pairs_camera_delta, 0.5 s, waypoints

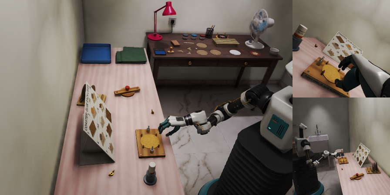R 104 203 1385, -63 67 40, -77 -45 -46, 36, tips 15 21 124, 24 73 126, 6 73 126, -10 40 66, -22 39 60. Base. Camera 1079, 8 -79 -61

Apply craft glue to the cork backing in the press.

position x=-50 y=+46 z=-106 rotation rx=-23.1 ry=+4.3 rz=-20.9 grip=+9 thumb thumb_x=+0 thumb_y=-5 thumb_z=+0 index index_x=+0 index_y=+5 index_z=+0 middle middle_x=+0 middle_y=+4 middle_z=+0 ring ring_x=+0 ring_y=+0 ring_z=-1 little little_x=+0 little_y=+0 little_z=+0
